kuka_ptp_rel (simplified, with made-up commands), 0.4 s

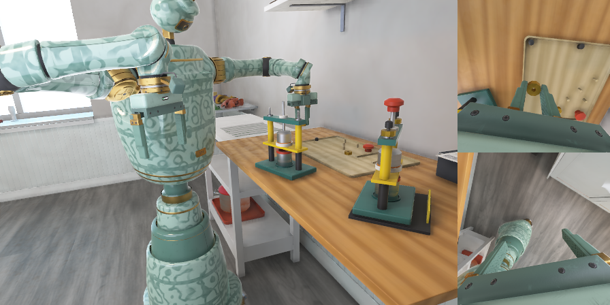R joints 136 81 -119 134 -116 113 -165, 326 -335 1081, 1 0 -100, 0 -100 0, 110. L joints 97 76 -95 117 120 -103 26, 399 371 999, 1 0 -100, 74 67 1, 27. Torso joints 351. Base. Camera 811 -784 1241, -54 79 -28, 83 55 -7

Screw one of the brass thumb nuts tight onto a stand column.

R: PTP_REL {A1 0.03, A2 0.06, A3 0.01, A4 0.04, A5 -0.02, A6 0.04, A7 -0.02}
L: PTP_REL {A1 8.04, A2 -9.77, A3 1.10, A4 5.58, A5 10.69, A6 -7.14, A7 21.73}
L: GRIP(16.8)
